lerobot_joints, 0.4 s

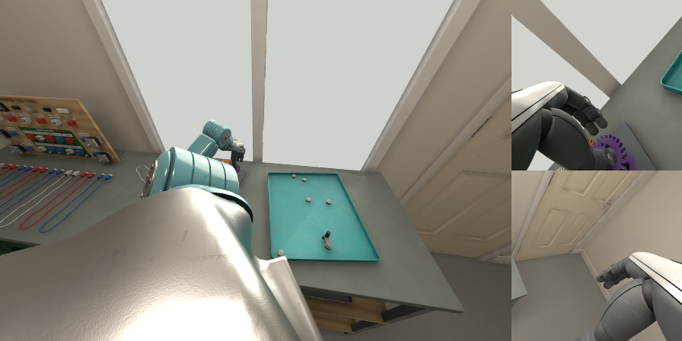R joints 120 26 -61 98 80 -114 66, 459 -111 506, 0 0 -100, 100 0 0, 96, tips 15 -12 123, 21 106 124, 4 106 125. L joints -29 30 66 116 37 -80 19, 204 653 112, -1 1 -100, -58 -81 0, 29, tips 15 -25 124, 24 -68 126, 7 -69 125. Torso joints 314. Base. Head 71 42. Camera 93 79 577, 24 71 -66, 95 -32 0
{"right_j1.pos": 120.2, "right_j2.pos": 26.0, "right_j3.pos": -61.3, "right_j4.pos": 97.7, "right_j5.pos": 80.0, "right_j6.pos": -113.7, "right_j7.pos": 66.4, "right_grip.pos": 100, "right_thumb_x.pos": 15.0, "right_thumb_y.pos": -12.0, "right_thumb_z.pos": 123.1, "right_index_x.pos": 21.2, "right_index_y.pos": 105.6, "right_index_z.pos": 124.3, "right_middle_x.pos": 4.0, "right_middle_y.pos": 106.3, "right_middle_z.pos": 125.3, "left_j1.pos": -28.8, "left_j2.pos": 29.9, "left_j3.pos": 66.1, "left_j4.pos": 115.6, "left_j5.pos": 37.2, "left_j6.pos": -80.2, "left_j7.pos": 19.0, "left_grip.pos": 30, "left_thumb_x.pos": 14.7, "left_thumb_y.pos": -24.9, "left_thumb_z.pos": 124.0, "left_index_x.pos": 23.9, "left_index_y.pos": -68.5, "left_index_z.pos": 125.6, "left_middle_x.pos": 6.5, "left_middle_y.pos": -69.0, "left_middle_z.pos": 124.9, "t1.pos": 314.4, "forward.pos": 0.0, "left.pos": 0.0, "turn_left.pos": 0.0, "pan.pos": 71.2, "tilt.pos": 41.6}

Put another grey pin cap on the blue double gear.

{"right_j1.pos": 120.2, "right_j2.pos": 26.1, "right_j3.pos": -61.3, "right_j4.pos": 97.7, "right_j5.pos": 80.0, "right_j6.pos": -113.7, "right_j7.pos": 66.4, "right_grip.pos": 100, "right_thumb_x.pos": 15.0, "right_thumb_y.pos": -12.0, "right_thumb_z.pos": 123.1, "right_index_x.pos": 21.2, "right_index_y.pos": 105.6, "right_index_z.pos": 124.3, "right_middle_x.pos": 4.0, "right_middle_y.pos": 106.3, "right_middle_z.pos": 125.3, "left_j1.pos": -19.2, "left_j2.pos": 32.5, "left_j3.pos": 47.0, "left_j4.pos": 124.4, "left_j5.pos": 24.2, "left_j6.pos": -88.7, "left_j7.pos": 35.2, "left_grip.pos": 30, "left_thumb_x.pos": 14.9, "left_thumb_y.pos": -24.7, "left_thumb_z.pos": 124.0, "left_index_x.pos": 23.9, "left_index_y.pos": -68.4, "left_index_z.pos": 125.7, "left_middle_x.pos": 6.5, "left_middle_y.pos": -69.0, "left_middle_z.pos": 124.8, "t1.pos": 314.4, "forward.pos": 0.0, "left.pos": -0.1, "turn_left.pos": 0.0, "pan.pos": 71.2, "tilt.pos": 41.6}
